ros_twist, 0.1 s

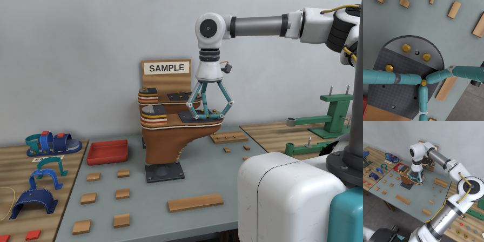R 550 -70 189, 0 0 -100, -97 24 0, 9, tips 0 -10 167, 10 6 167, -10 5 167. Base. Camera -76 247 485, 87 -32 -38, -34 -94 0

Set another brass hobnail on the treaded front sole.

twist: {linear: {x: 0.000, y: 0.000, z: 0.000}, angular: {x: 0.00, y: 0.00, z: 0.00}}
gripper: {position: 0.008}
thumb: {thumb_x: 0.000, thumb_y: -0.010, thumb_z: 0.002}
index: {index_x: 0.022, index_y: 0.011, index_z: 0.008}
middle: {middle_x: -0.015, middle_y: 0.005, middle_z: 0.005}
cmd_vel: {linear: {x: 0.000, y: 0.000}, angular: {z: 0.00}}
